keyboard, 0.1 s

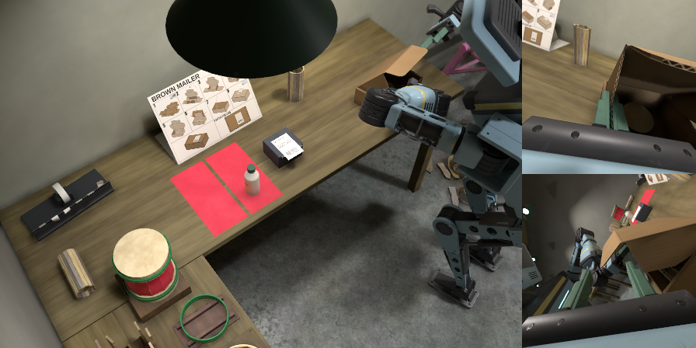R 560 1327 1538, -64 2 -77, -43 82 38, 56. L 393 1410 1389, -72 31 62, 65 -1 76, 2. Base. Camera 1531, -2 81 59, 100 3 0

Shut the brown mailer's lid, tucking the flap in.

R> a5 r4 w4 i3 q2 j1 z40 L> z2
